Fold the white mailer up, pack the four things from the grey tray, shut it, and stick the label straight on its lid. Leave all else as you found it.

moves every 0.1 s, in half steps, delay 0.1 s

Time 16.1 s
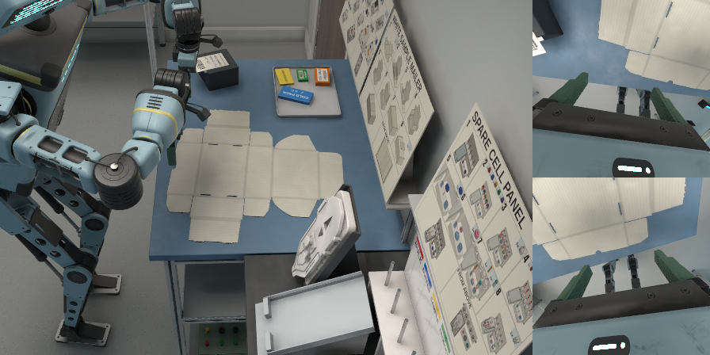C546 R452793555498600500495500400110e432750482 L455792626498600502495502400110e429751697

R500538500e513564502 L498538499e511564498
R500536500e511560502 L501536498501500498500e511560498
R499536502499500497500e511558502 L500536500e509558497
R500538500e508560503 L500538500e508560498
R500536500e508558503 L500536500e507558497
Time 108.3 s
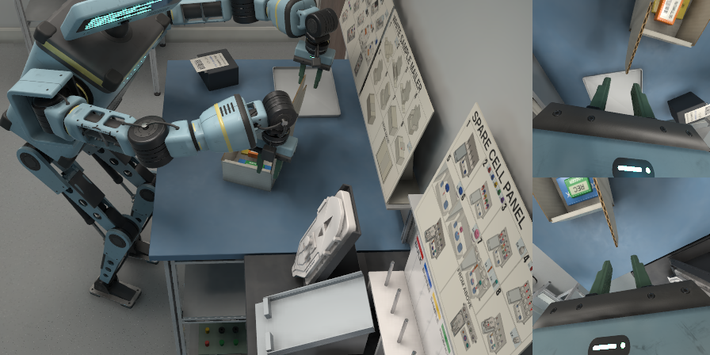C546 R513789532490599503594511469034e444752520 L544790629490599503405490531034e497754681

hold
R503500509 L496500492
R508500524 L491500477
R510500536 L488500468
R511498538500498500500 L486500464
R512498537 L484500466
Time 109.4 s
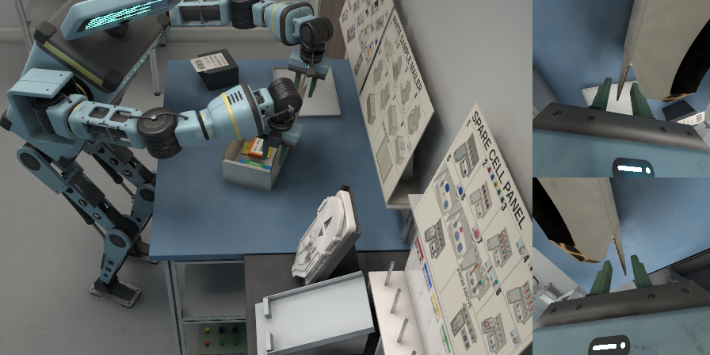C546 R516789544490599503595511469034e448752528 L540790618490599503405490530034e496754673

R500500500500500500466 L500500500500500500466
hold
hold
hold
hold
hold
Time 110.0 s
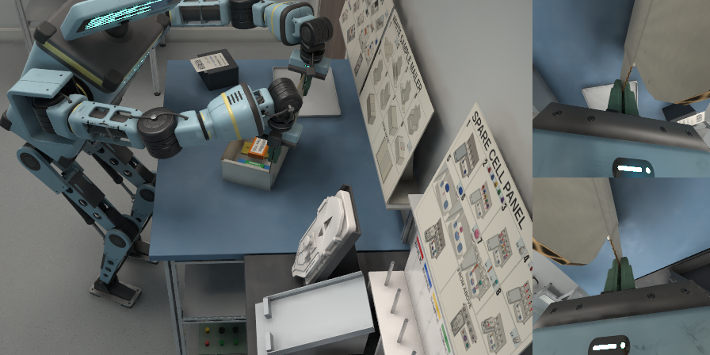C546 R517789544490599503595511469002e448752528 L540790618490599503405490530002e496754673

hold
hold
R499500502500502500500 L499498502500498500500e501494503
R488498507498520499500 L488498504501480498500e504496519
R479498510495542497500 L478498504502458494500e504498534
R474498514495552497500 L472498503502448494500e504498534
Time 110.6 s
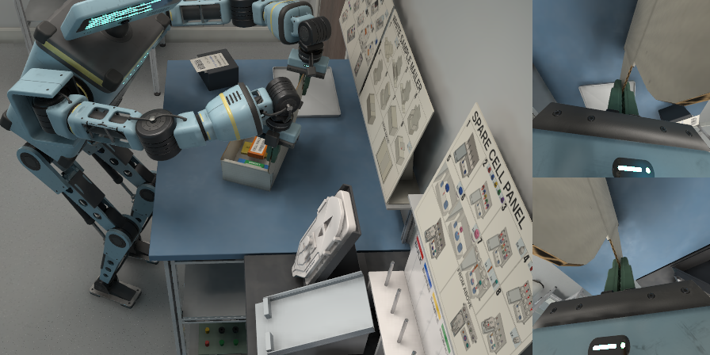C546 R514789545492600502589508455002e446752524 L538790618492600503402492515002e497753677

R474498517495556497500 L470498502502444494500
R477500521497556498500 L469498499501442496500
R478500522497558498500e486498481 L469500496501442496500
R480502523498556496500e488496482 L471500493499444494500
R482502524498556496500e487494487 L471500490499444494500
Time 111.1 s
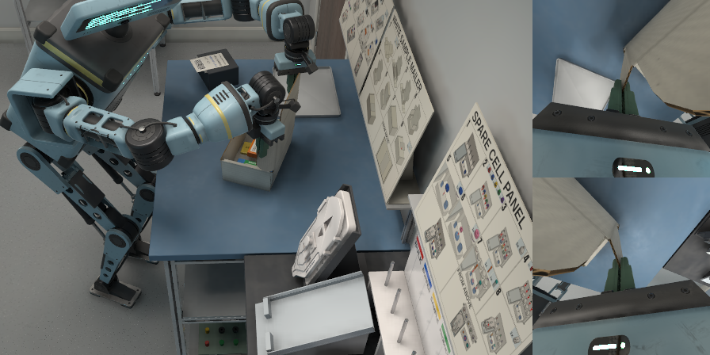C546 R508789550497600500554502416002e442752517 L530790618497600501407498463002e497753684

R483502525498558496500 L472502488499444494500
R487502527498558496500 L474502485498444496500
R491502528501556496500 L478500483496444495500e500494500
R494504527501556496500 L479504481496444495500e499494502
R496504528501556496500 L480502479496444495500e498496499
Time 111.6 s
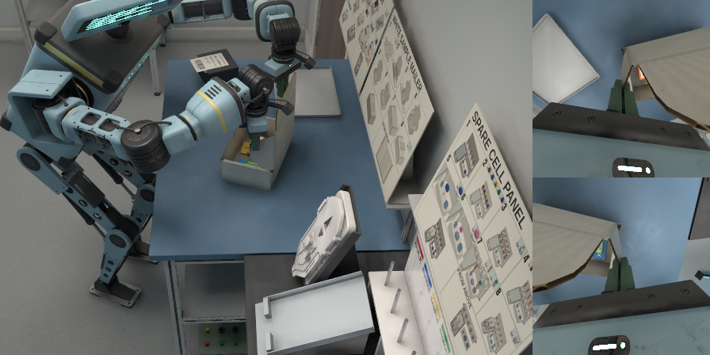C546 R505789557502600499504499400002e441751516 L523790614503600500439501421002e497753686

R497506527500554493500 L482504481494446494500e501500496
R492510523500546486500 L479508484490454486500e500502514
R484516521497534476500 L475514491487466477500e500502529
R474526517491518463500 L471524500484482463500
R468534512486506452500 L468532508482494452500
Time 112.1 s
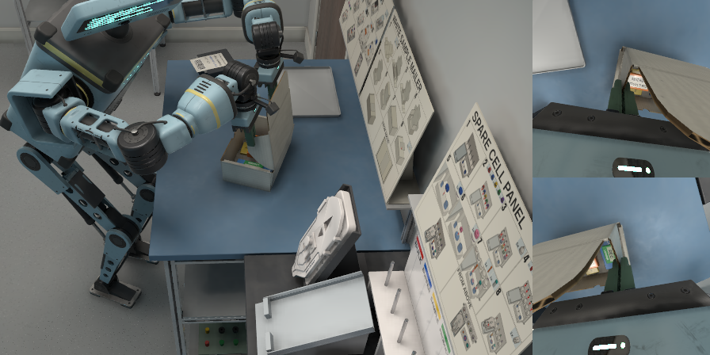C546 R502793563522597492467500405002e437752511 L517794611522597494471500404002e497754691

R467540509484500448500 L472540510482500447500
R472542510485500451500 L474542509481500449500
R478540507486500457500 L481540507482500455500
R485534504490500464500 L485534504487500462500
R491522503496500478500 L492522502491500477500e500512500
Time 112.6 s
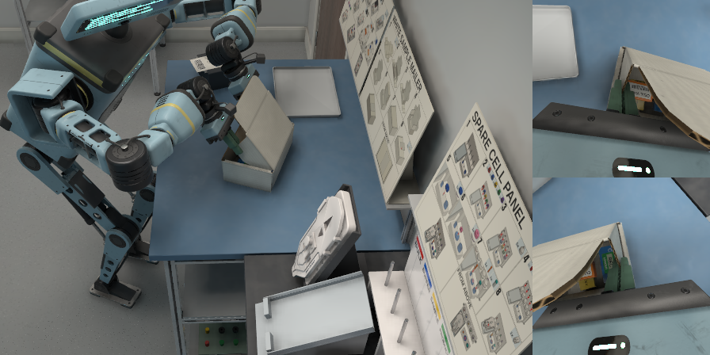C546 R495803565562575479467501405002e432758505 L511804613562576480471499404002e496760699

R496510502498500492500 L496512502495500489500
hold
L500502500
R500500500502500501500
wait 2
R500500500502498501534
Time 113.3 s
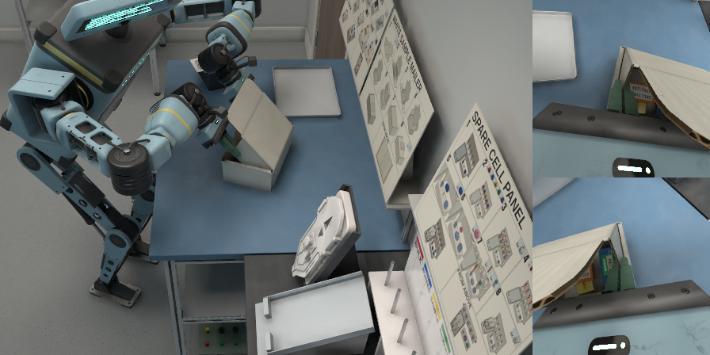C546 R495804565566572478467501406002e432759504 L510805613566573479471499404002e496760699

hold
R499500502502500501500 L500502500
hold
R497498501
R482482505
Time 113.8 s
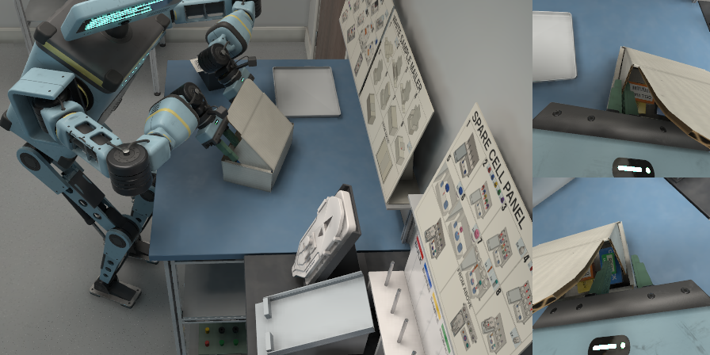C546 R495804565566573479468501405036e432759504 L510805613566572479471499404002e496761699

R465466513
R459460521502500508500e504466508
R463464530504500519500e509464516 Le499498502
R478476540508498532500e521472526 Le500498500
R491490547512498544500
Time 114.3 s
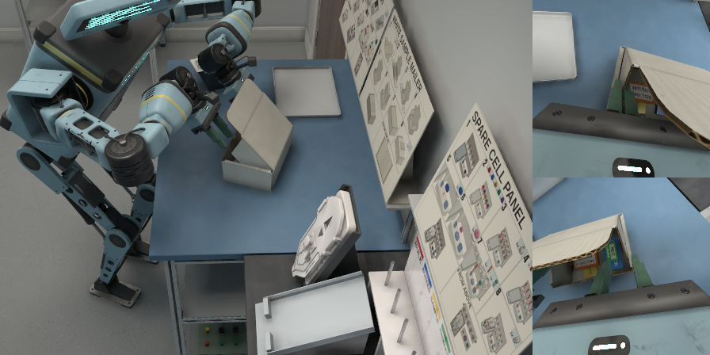C546 R486795572555581482468500405036e434752507 L510805613566572479471499404002e496760699

R494492544515498549500
R494490537515498549500
R492492531515498549500
R492494526517500547500
R498498518514500541500
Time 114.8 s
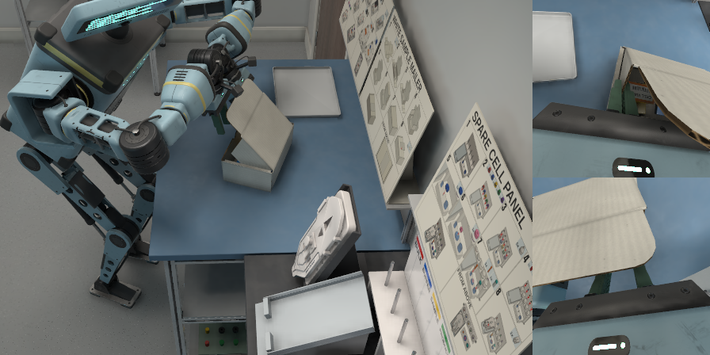C546 R483793582513599495470500405036e441752516 L510805613566572479471499404002e496760699

R502502511509500530500
R503504507504500515500
hold
R500500500
hold
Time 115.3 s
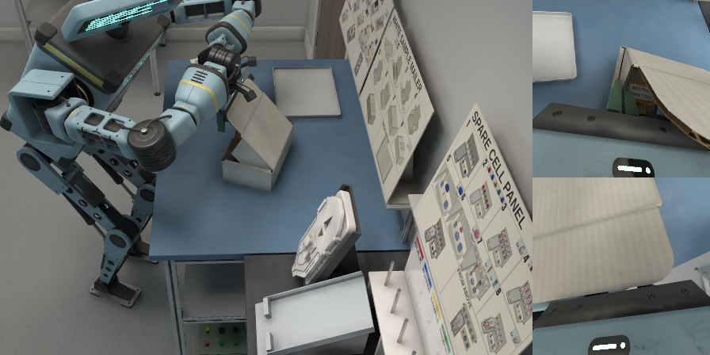C546 R483793583499600500470499405036e444754519 L510805613566572479471499404002e496760699

L500502500500500500540
L500502500500500500540
L500500500499500502540
L500498500499500502540
L500500500500500500540
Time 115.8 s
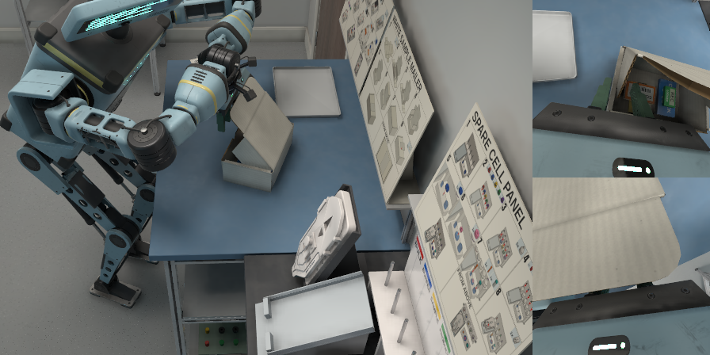C546 R484793583499600499470499405036e444754519 L510805614566573479471499404050e496760699

L501500498500500500540
L501500498500500500536
hold
hold
hold
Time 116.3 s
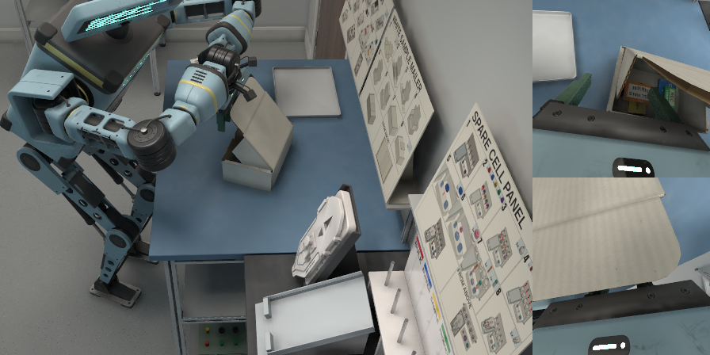C546 R484793583499600499470499405036e444754519 L510805613566572479471499404100e496760699

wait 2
L498498503
L484482516
L473466533
L472462546
L481466557502502504500
L507478572506502509500
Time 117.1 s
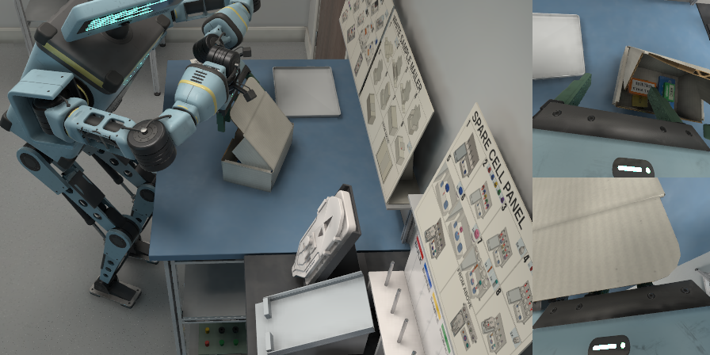C546 R484793583499600499470499405036e444754519 L505799621566573479471499404100e494757708

L534490578509502518500
Re502500501 L563502549514502533500e476494554
Re502500501 L583506512516502544500e498488499
L586506490517500547500
L579506486516500544500
